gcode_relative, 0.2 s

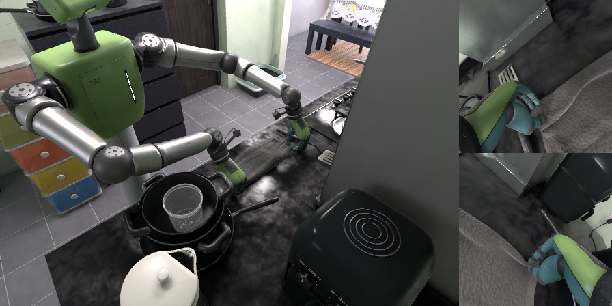R 558 92 882, 0 0 -100, 98 -19 0, 0, tips 16 35 124, 22 49 125, 7 49 126, -13 47 122, -28 49 110. L 616 429 879, -25 4 -97, -95 17 25, 21, tips 15 -29 124, 21 -65 124, 4 -64 124, -13 -63 122, -28 -65 109. Camera 917 -414 1659, -44 58 -69, 81 59 -3

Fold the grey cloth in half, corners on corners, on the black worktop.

T1 G91 G1 X0.0 Y0.1 Z0.0 A0.0 B0.0 C0.0 S0.1
T2 G91 G1 X-2.6 Y0.6 Z0.9 A0.0 B0.0 C0.0 S29.0
T2 M100 (index) 0.0 -2.5 0.0
T2 M100 (middle) 0.0 -3.1 0.2
T2 M100 (ring) 0.0 -2.5 0.0
T2 M100 (little) -0.5 -2.4 0.0
